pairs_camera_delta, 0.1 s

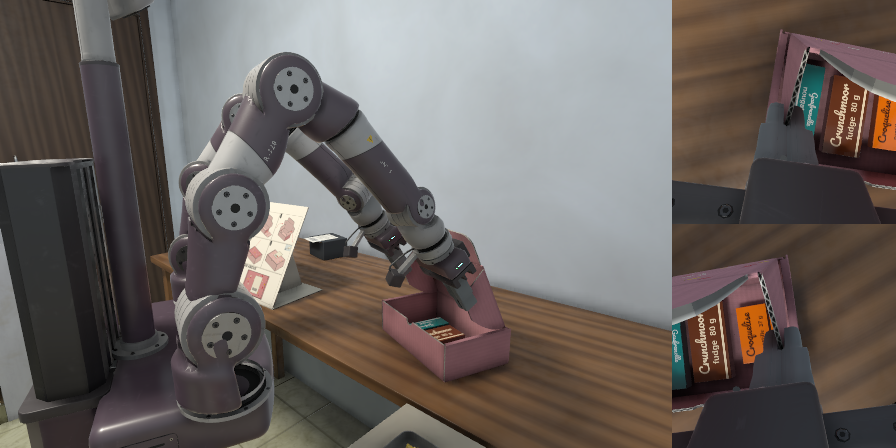R 241 142 734, 53 76 38, 39 17 -90, 3. L 159 104 929, 53 76 37, 38 18 -91, 3. Base. Camera 446, -3 -98 -20

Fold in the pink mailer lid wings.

R: position x=-3 y=+10 z=+0 rotation rx=+0.0 ry=+0.4 rz=+0.9 grip=+17 | L: position x=-3 y=+10 z=+0 rotation rx=+0.3 ry=-0.6 rz=+0.3 grip=+1 | base forward=+0 left=+0 turn_left=+0.0
